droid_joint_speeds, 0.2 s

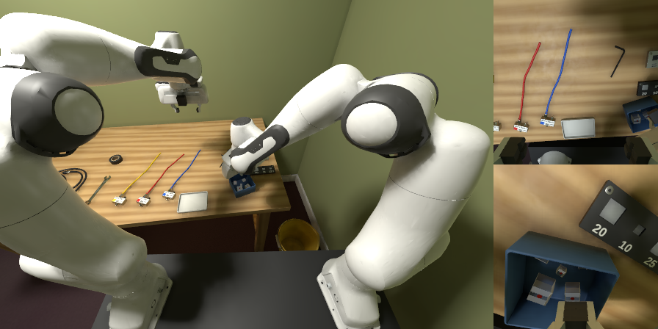R joints 22 18 19 127 -10 36 11, 473 3 881, 0 0 -100, 60 -80 0, 0. L joints 7 8 5 103 -1 69 12, 650 243 1110, 0 0 -100, 0 -100 0, 80. Camera -84 -2 1515, 69 -2 -72, -2 -100 0

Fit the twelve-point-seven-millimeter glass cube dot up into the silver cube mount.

[0.06, 0.21, -0.09, -0.04, -0.09, -0.17, 0.18, 1.00, 0.00, -0.01, 0.00, 0.01, 0.00, 0.00, 0.00, 0.00]
